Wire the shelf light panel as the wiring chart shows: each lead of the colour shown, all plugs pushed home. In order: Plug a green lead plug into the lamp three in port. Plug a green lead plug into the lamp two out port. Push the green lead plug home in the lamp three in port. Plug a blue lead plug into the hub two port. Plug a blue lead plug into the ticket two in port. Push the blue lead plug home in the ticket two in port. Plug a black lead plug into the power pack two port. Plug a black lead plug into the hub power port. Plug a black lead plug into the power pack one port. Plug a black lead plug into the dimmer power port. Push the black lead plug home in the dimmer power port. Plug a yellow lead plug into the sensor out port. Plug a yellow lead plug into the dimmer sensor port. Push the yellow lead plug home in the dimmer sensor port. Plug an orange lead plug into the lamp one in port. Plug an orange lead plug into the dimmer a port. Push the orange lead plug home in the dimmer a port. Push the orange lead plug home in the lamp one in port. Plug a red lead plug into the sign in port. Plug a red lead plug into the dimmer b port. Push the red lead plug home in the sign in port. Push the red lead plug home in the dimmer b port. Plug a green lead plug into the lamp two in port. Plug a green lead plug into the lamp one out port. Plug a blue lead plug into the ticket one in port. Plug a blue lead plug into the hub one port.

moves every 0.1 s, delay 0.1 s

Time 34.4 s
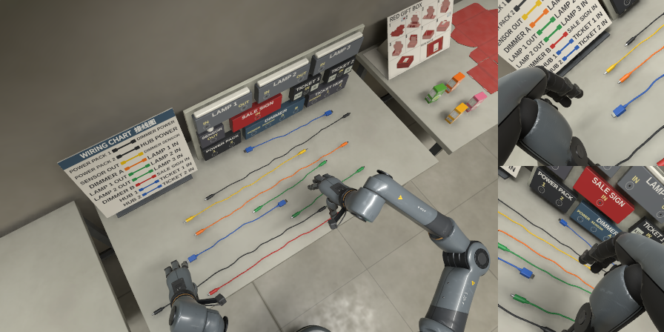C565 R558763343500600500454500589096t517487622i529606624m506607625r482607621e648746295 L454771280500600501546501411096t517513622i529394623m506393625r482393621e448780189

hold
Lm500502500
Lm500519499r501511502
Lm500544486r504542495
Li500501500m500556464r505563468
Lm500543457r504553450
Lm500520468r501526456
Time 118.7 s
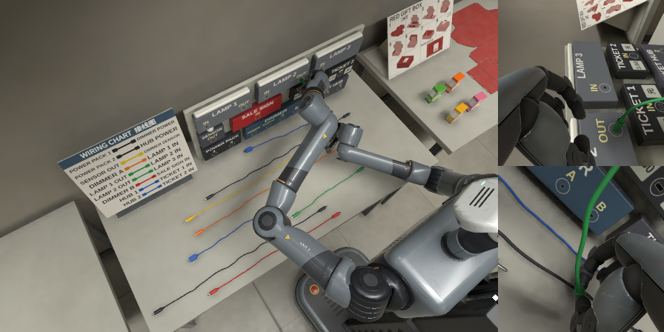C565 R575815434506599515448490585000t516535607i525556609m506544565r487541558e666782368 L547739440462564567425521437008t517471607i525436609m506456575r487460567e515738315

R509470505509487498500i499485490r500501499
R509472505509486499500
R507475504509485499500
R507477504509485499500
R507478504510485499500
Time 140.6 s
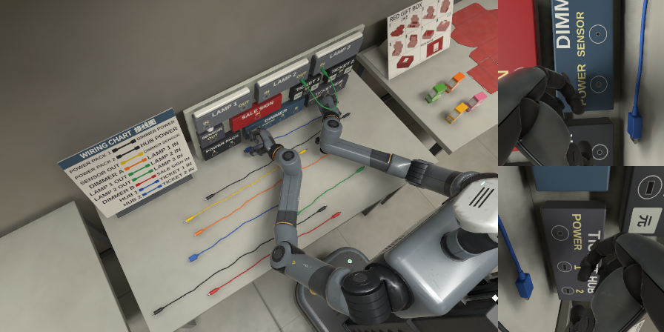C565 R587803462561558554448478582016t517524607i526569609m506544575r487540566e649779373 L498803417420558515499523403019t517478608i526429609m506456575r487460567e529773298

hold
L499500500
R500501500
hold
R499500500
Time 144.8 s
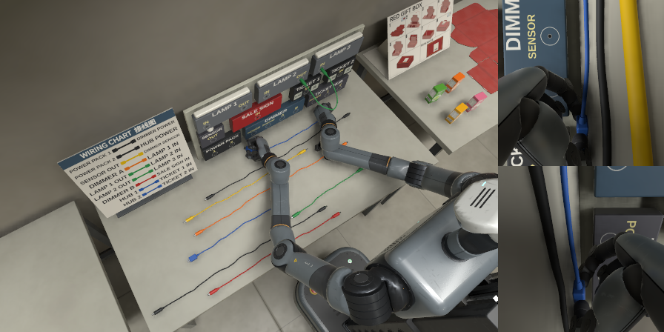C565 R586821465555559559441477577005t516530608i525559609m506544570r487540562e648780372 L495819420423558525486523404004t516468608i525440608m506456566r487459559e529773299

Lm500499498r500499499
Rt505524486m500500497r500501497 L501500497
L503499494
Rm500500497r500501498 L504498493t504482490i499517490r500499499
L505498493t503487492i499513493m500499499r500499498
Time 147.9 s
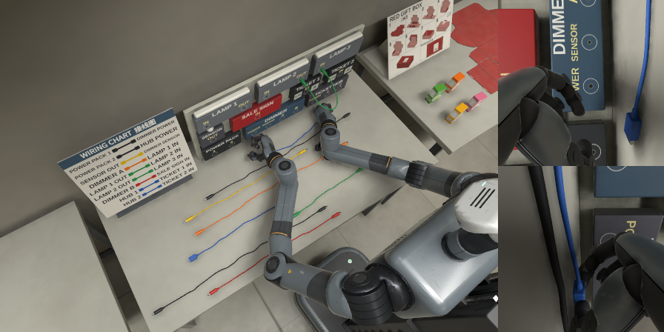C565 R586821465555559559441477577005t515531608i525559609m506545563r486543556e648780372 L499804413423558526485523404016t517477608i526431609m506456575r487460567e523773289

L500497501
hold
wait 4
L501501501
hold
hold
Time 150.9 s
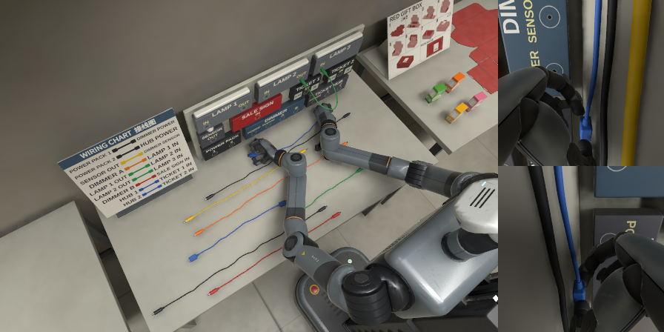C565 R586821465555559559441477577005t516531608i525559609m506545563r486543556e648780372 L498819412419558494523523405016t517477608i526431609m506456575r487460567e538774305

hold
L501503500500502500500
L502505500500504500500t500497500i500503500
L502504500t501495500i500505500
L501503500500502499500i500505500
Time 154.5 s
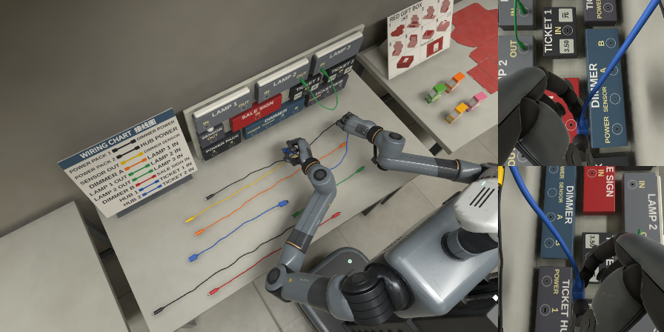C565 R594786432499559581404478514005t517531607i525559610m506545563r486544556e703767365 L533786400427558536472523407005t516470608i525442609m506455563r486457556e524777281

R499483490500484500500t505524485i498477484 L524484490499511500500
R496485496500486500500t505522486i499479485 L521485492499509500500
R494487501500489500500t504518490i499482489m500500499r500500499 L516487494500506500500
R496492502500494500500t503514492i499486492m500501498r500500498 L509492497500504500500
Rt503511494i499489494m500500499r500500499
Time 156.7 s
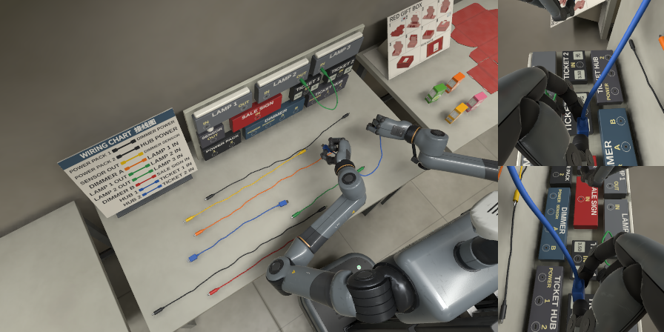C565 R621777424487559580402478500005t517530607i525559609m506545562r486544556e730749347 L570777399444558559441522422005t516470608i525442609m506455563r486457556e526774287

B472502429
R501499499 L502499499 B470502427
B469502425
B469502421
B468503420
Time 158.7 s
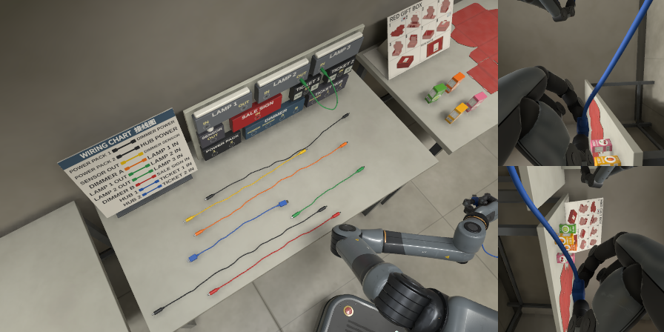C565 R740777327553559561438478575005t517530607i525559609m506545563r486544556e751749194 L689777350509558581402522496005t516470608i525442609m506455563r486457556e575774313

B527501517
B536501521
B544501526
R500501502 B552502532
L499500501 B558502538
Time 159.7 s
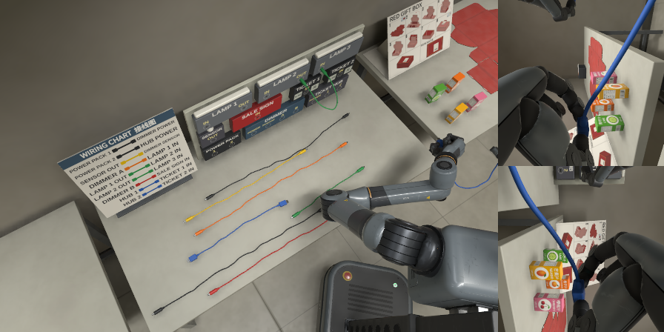C565 R726777399536559572421478558005t517530607i525559609m506545563r486544556e769750273 L670777409489558581407522472005t516470608i525442609m506455563r486457556e569774344

B559502540
B553502537
B547502533
B539501525
B529501518
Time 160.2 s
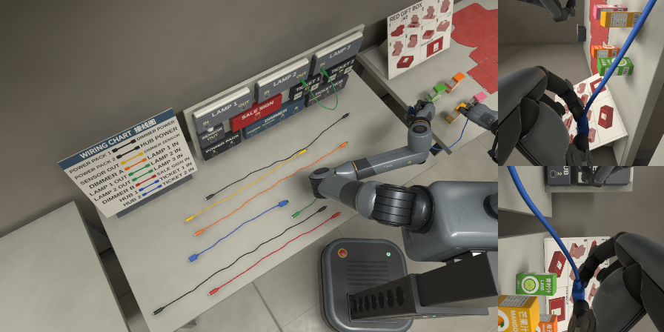C565 R707778442525559577413478545005t517530607i525559609m506545563r486544556e770750324 L651777443477558578412522457005t516470608i525442609m506455563r486457556e561774363

R501498497 L502499498 B519500511
B509500504
B500500506
L500498497 B495500519
B491500537
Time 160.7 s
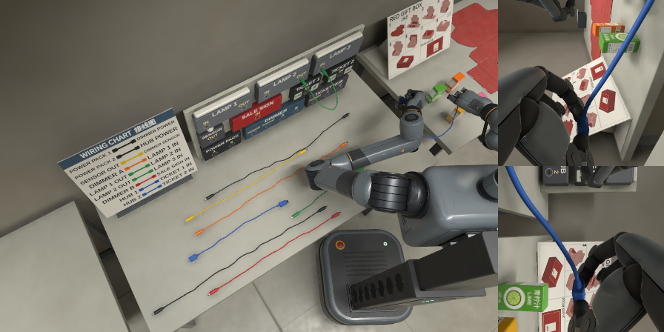C565 R702777453522559578412478541005t517530607i525559609m506545563r486544556e770749338 L646777452474558577414522454005t516470608i525442609m506455563r486457556e559774368

R498500501 L497500500 B488499554
L497501500500499499500 B486499565
R498499499 L498500499 B485499571
B484499572
R500499499500499500500 B483499571
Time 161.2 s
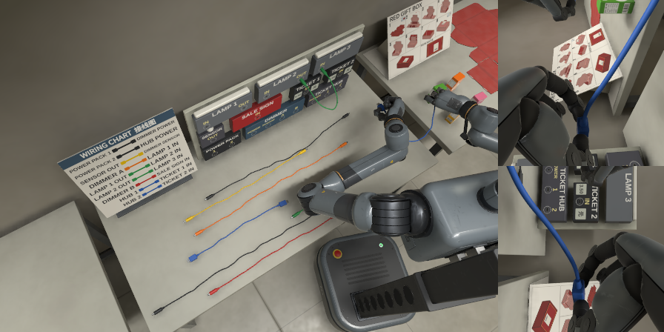C565 R675777454507559580405478524005t517530607i525559609m506545563r486544556e763750354 L620777442459558570425522438005t516470608i525442609m506455563r486457556e551775344

R500500500 B484499566
Rt501511495 B487499557
B490499545
R501500501 B493499529
R502500501 L501500501 B497500512
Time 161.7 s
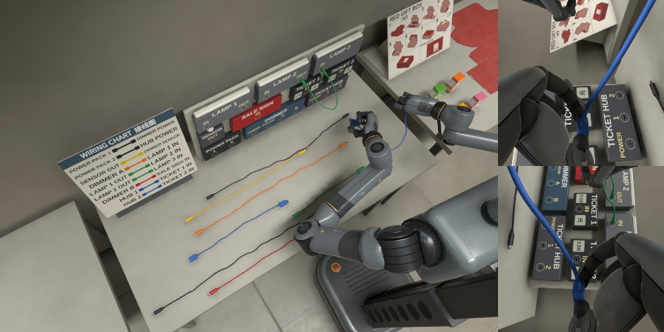C565 R644777449488559580402478501005t516531607i525559609m506545563r486544556e752749372 L593777425445558559441523423005t516470608i525442609m506455563r486457556e548775314

L502500501
R502501501
L501500501
R500499499500501500500
R499499499
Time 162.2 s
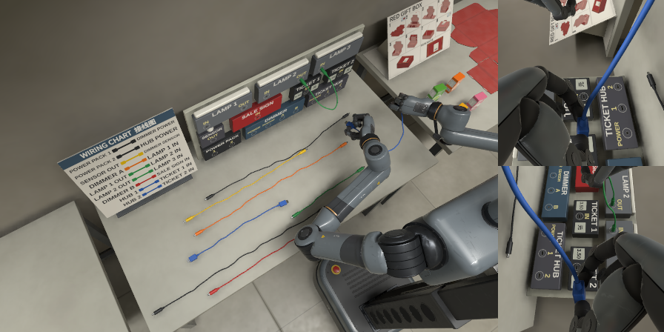C565 R642777449486559579402478499005t515531607i525559609m506545563r486544556e752749373 L591777423443558558443522421005t516470608i525442609m506455563r486457556e548775311

L500500500500501500500
L500500500
hold
hold
hold
hold
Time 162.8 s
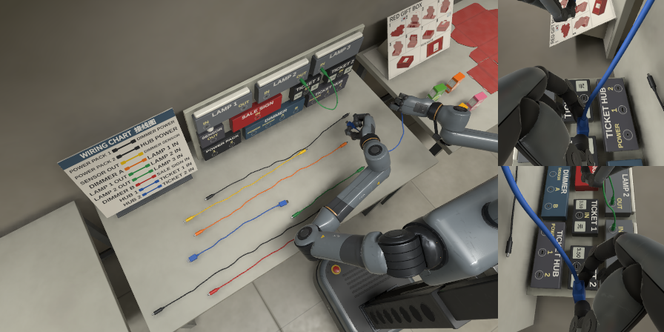C565 R642777449487559580402478500005t515531607i525559609m506545563r486544556e751749373 L591777423444558559442522422005t516470608i525442609m506455563r486457556e548775311

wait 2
R492505507500497500500 L502497510500502500500
R483511515500494500500 L503495522500504500500
R476516522500491500500t504513495i499488493 L504493532500506500500
R472519526500489500500t504515493i499485491 L505492537500507500500
R469520527500488500500t505517491i499483489 L505491538500507500500t504486494i499513492r500500501
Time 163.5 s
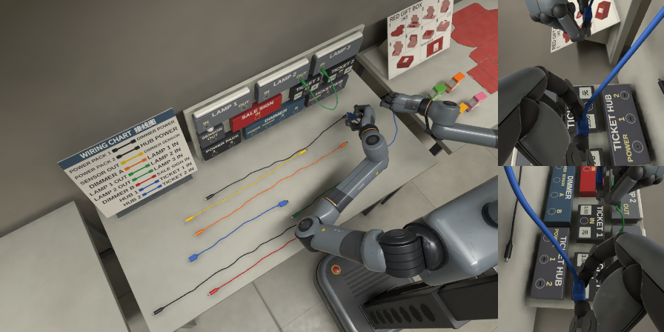C565 R633783456479559578403478490005t515531607i525559609m506545563r486544556e746751380 L593774434448558562437522426005t516470608i525442609m506455563r486457556e549772318

R469520527500487500500t505520490i499481488 L505490538500507500500t504484492i499516490
R470520527500487500500t505522488i498480485 L506490539500508500500t504481490i499518488
R470520527500488501500t505524487i498478484 L506491539500508500500t504479489i498519487
R470520527499488501500 L505491538500507499500t505477487i499521484
R471520526499489500500 L505491536500507499500t505476486i498522483
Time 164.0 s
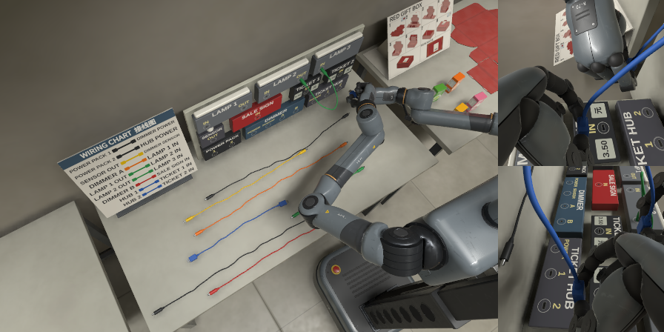C565 R616794471461559571408478468005t516531608i525559609m506545563r486544556e730749397 L596769456456558568427521435005t517470608i525442609m506455563r486457556e551764334

R476516522500491500500t506524486 L505492531500507500500i498522484
R482512516500493500500 L503494523500505500500
R491505508500496499500 L502496512
Rt505522488i498479485 Lt505478488i499521485
R500500499500500500500t505518490i499482488m500500499r500500499 Lt504482490i499518488m500500499r500500499
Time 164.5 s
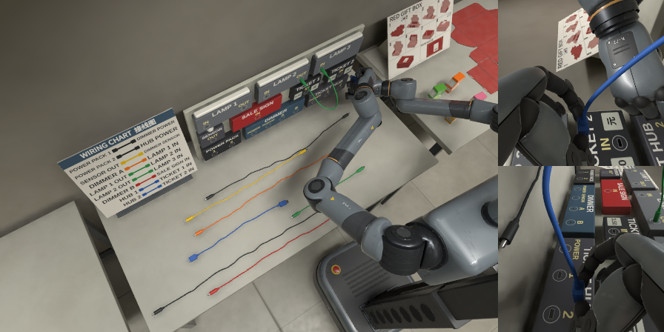C565 R606800480453559565413478456005t516531608i525559610m506545563r486544556e713744408 L598766469462559571422522441004t517469608i525441609m506455563r486457557e554755344

Rt504514493i499486491 Lt503486493i499514491m500499498r500499498
Rt503511495i499489494 Lt503489495i499511493m500499499
Rt503511495i499489493 Lr500499500
R497508502m500500501r500500501 Lm500501501r500500501
R494517505501500501500
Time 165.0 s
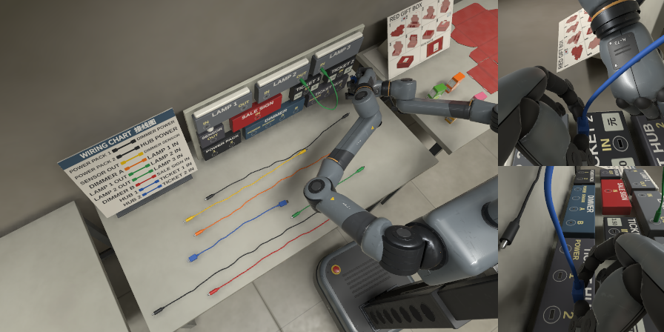C565 R606801480453559566413478456005t516531608i525559609m506545562r486543555e712745408 L598766468462559572422522441005t517470608i525442609m506454562r486456555e554756344

R493521507502500501500
R493519508
R494512507501501500500
R495505506
R496502506
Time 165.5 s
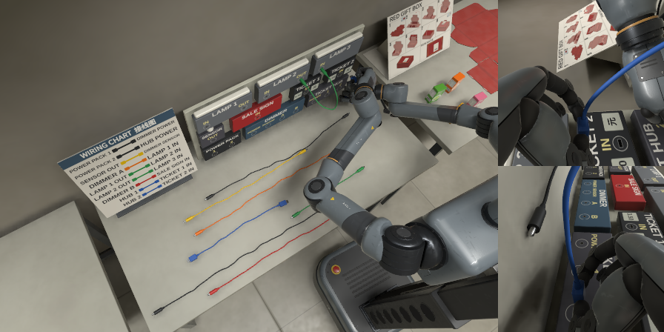C565 R602810484452557567413478456005t516530607i525559609m506545563r486544556e704751408 L598766468462559571422522441005t517470608i525442609m506455563r486456556e554756344

R496501506
R498501504
hold
R500499500
hold
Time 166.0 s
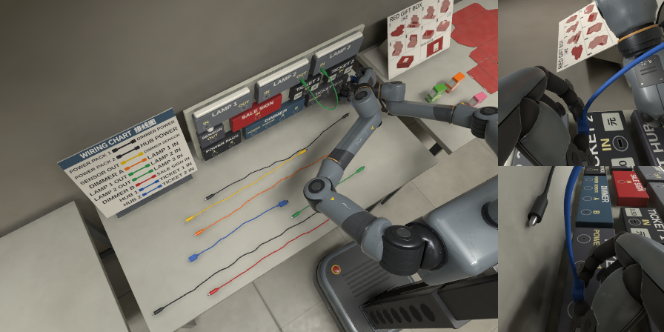C565 R601810486452557567413478456005t516530607i525559609m506545563r486544556e700752408 L598766468462559572422522441005t517470608i525442609m506455563r486456556e554756344

hold
hold
R500501502
R500502503
R499501503
R498500503
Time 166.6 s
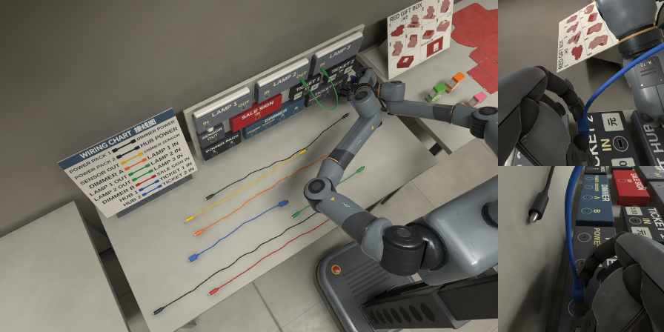C565 R601811487453557567413478457005t516530607i525559609m506545563r486544556e699752408 L598766468462559572422522441005t517470608i525442609m506455563r486456556e554756344

R498500502
R498500502
R499500502
R499500502
hold
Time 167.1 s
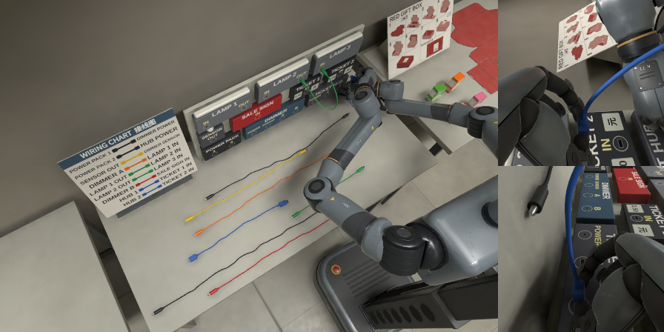C565 R600811488453557567413478456005t516530607i525559609m506545563r486544556e697752409 L598766468462559572422522441005t517470608i525442609m506455563r486456556e554756344

R499499501
hold
hold
R500500500
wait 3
R499500500
R499500501
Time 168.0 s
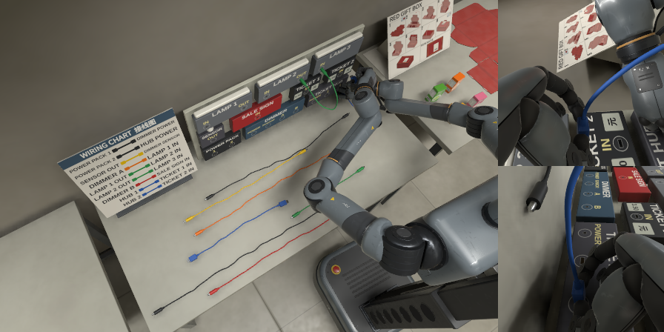C565 R599811489453557567413478457005t516530607i525559609m506545563r486544556e696752409 L598766468462559572422522441005t517470608i525442609m506455563r486456556e554756344

hold
Rt503513494i499488493
R500500502t503512495
R499500502t503513494
R499499503t504515493i499486491
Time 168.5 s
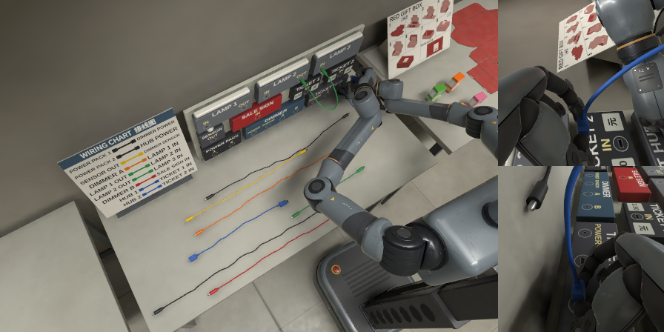C565 R599811489452557567413478456005t516530607i525558609m506545563r486544556e695752409 L598766468462559572422522441005t517470608i525442609m506455563r486456556e554756344

Rt504518492i499484490
R499500503t504520490i499482488
R499500503t504522488i498480486
R499500502t504524487i498478484
hold
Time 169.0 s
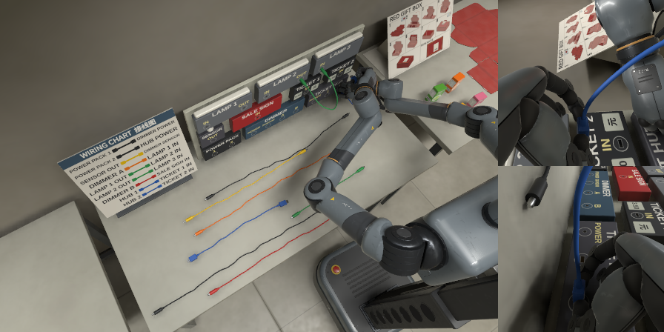C565 R599811490452557567413478456005t517530607i525558609m506545563r486544556e694752409 L598766468462559572422522441005t517470608i525442609m506455563r486456556e554756344

hold
hold
R499499503
R498499504
R498500504
R498500505
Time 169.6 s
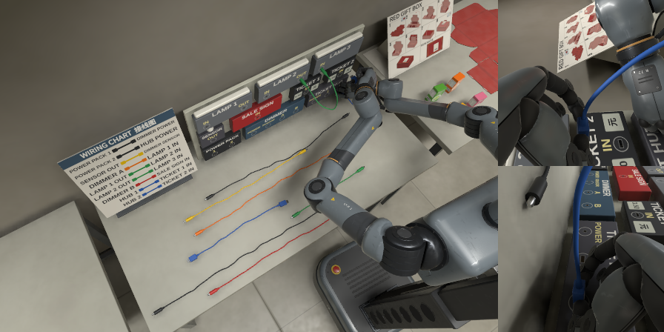C565 R599811490452557567413478456005t517530607i525558609m506545563r486544556e694752409 L598766468462559572422522441005t517470608i525442609m506455563r486456556e554756344

R497500506
hold
R497499505
R497500506
R497500506
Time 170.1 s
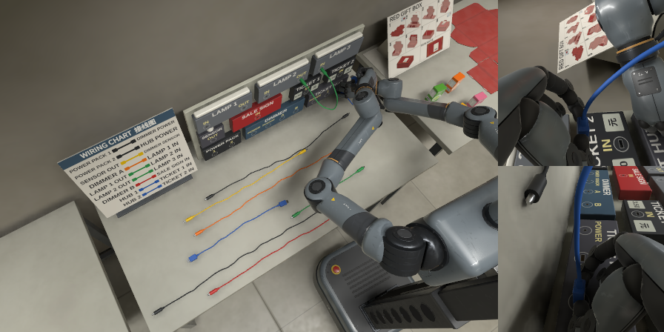C565 R599811490452557567413478456005t516530607i525558609m506545563r486544556e693752409 L598766468462559572422522441005t517470608i525442609m506455563r486456556e554756344

R497499507
Lt501489495m500500501r500501500
hold
hold
hold
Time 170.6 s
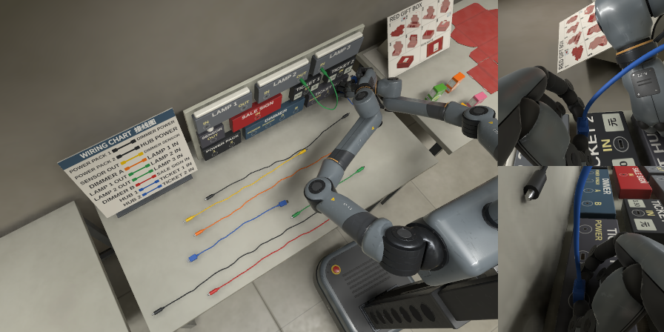C565 R598811491452557567413478456005t516530607i525558609m506545563r486544556e692752409 L598766468462559572422522441005t516470608i525442609m506455563r486457556e554756344

R499500502
R500499499
R501499498
R501499497t505523487i498479485
R502499498t504519490i498483489m500500499r500500499
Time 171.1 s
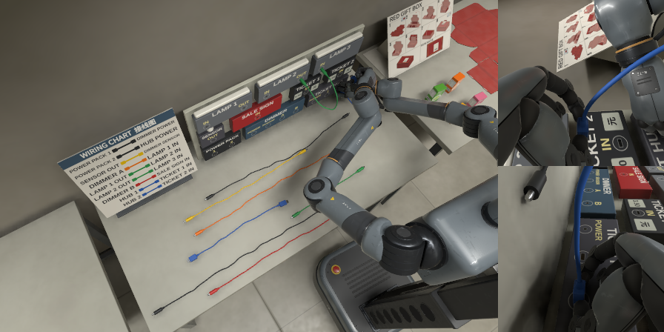C565 R598811491453557567413478457005t516530608i525558609m506545563r486544556e693752409 L598766469462559571422522441005t515470607i525442609m506455564r486457556e554756344

Rt505517492i499485491 L501499499
Rt505519490i499483488
Rt505521488i498481486r500500501
Rt506524486i498478484m500500501
R500499500
R499499502
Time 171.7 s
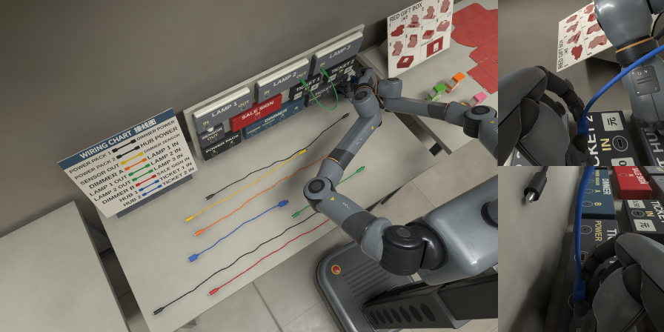C565 R598811491452557567413478456005t515531608i525558609m506545563r486544556e693752409 L598766468462559571422522441005t515470607i525442609m506455564r486457556e554756344

R499499503t506523487i499479485
R499499504t505519490i499483488
R498500504t505521489i498481487 L499500501
Rt505523487i498479485 Lt504489495
R500499502t505524486i498478484
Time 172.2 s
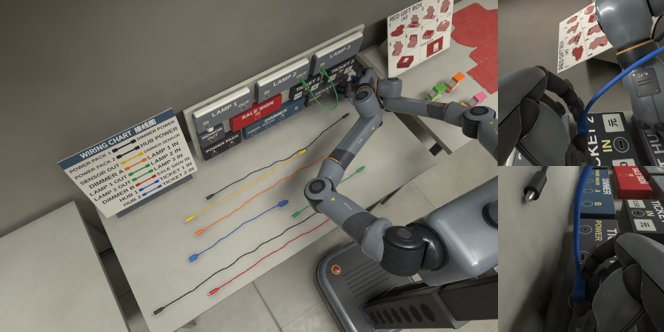C565 R598811491452557567413478456005t516531608i525558609m506545563r486544556e692752409 L598766468462559572422522441005t515470607i525442609m506455564r486457556e555755344

R500499500t504519491i499482489
Rt501507498i499493497 L499501500
R500499500t500499500i500501500
Rt500498500
Rt500498500i500502500
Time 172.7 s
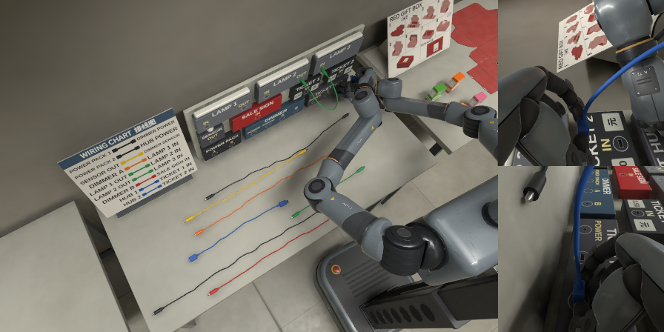C565 R598811491453557567413478457006t516529608i525559610m506545563r486544556e693752409 L598766468462559572422522441005t517470607i525442609m506455564r486457556e554756344

Rt500498500i500503500
Rt500494501i501507500m500499502r500499502
Rt501493500i501508500m500499505r500498505
Rt501497499i500505499m500500506r500497506
Rt501501499m500500506r500498507
R501499499m500500506r500500502
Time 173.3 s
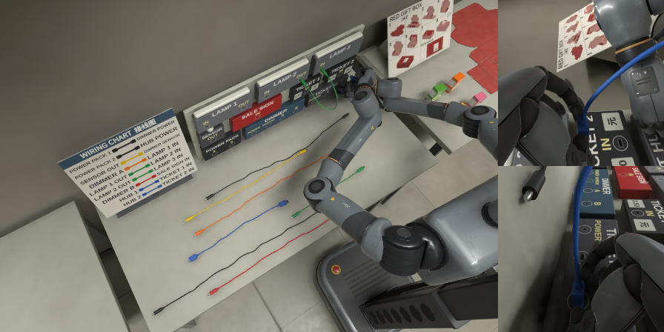C565 R598811491453557567413478456017t516522608i526567609m506544568r487541561e693752409 L598766468462559572422522441005t517470607i525442609m506455564r486457556e554756344

R508491494m500499505r500500503 L501499500
R514481488r500500503
R519477487m500500502
R519480488
R511489493
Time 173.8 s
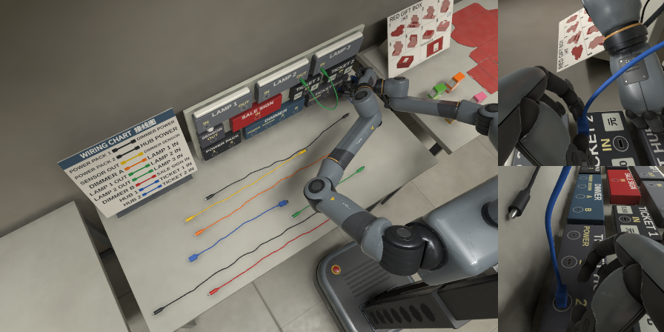C565 R603804487453557567412479457015t517525607i526567609m506544574r487540566e705748409 L598766468462559572422522441005t517470607i525442609m506455564r486457556e554755344

L498501500
R498500500 L498501500
hold
hold
hold
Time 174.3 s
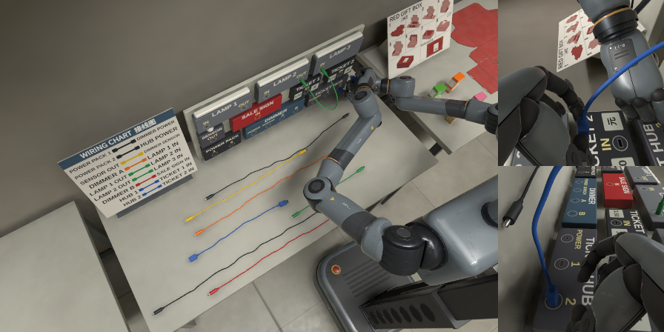C565 R606802485453557567413478457015t517525607i526567609m506544575r487541567e709746409 L598766468462559572422522441005t517470607i525442609m506455564r486457556e554756344

R501499500
R501499500
hold
hold
R507499489 L500507505500501500500
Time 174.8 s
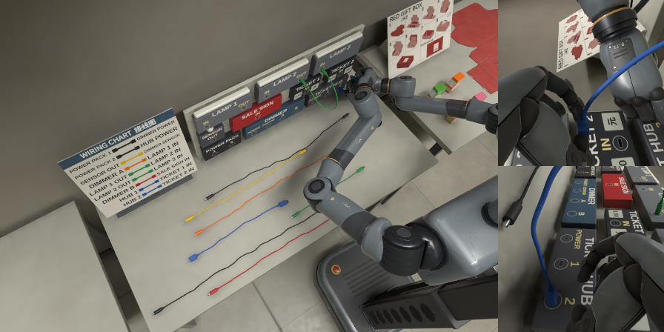C565 R606801485453557567413478457015t517525607i526567609m506544575r487541567e709746409 L598766468462559572422522441005t517470607i525442609m506455564r486457556e554756344

R513499478 L498515511
R516500476 L498518512
R514500478 L499516510
R508500487 L499509506
R502500496 L499503502
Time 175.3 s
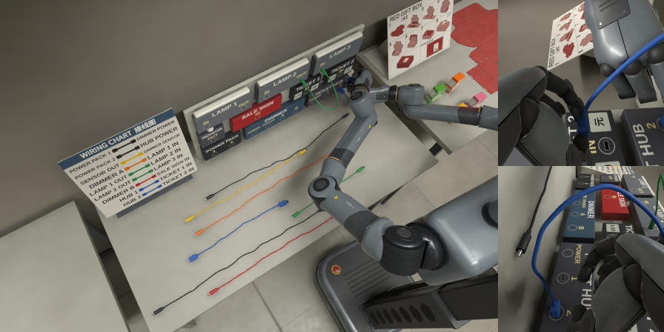C565 R613801475453557567412478457015t517525607i526567609m506544575r487541567e720747404 L597774474463559572422522442005t517470607i525442609m506455564r486457556e558757346

hold
hold
hold
hold
L500499499
L500499499
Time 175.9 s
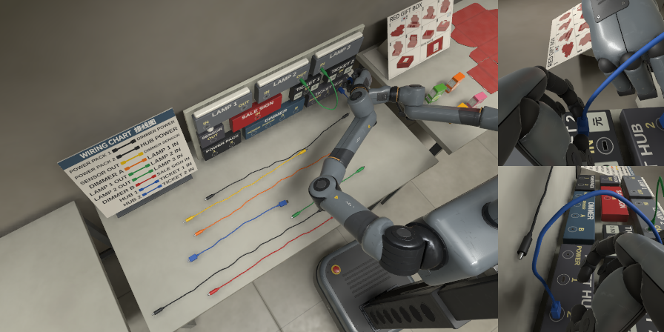C565 R613801474453557567413478457015t517525607i526567609m506544575r487541567e721747403 L597774474463559572422522442005t517470607i525442609m506455564r486457556e559757346

hold
hold
L499508505501500501500
L498516511
L497519513501501501500
L497517512502501501500
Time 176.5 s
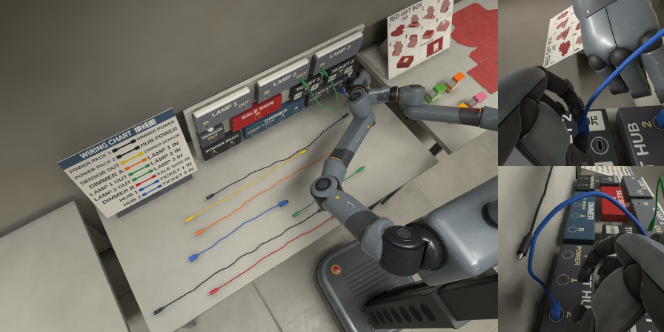C565 R613801474453557567413478456015t517525607i526567609m506544575r487541567e721747403 L596777476462558572422522442005t517470607i525442609m506455564r486457556e561758347

L497511510
L497505507
L496501506
L496501506
L498500504
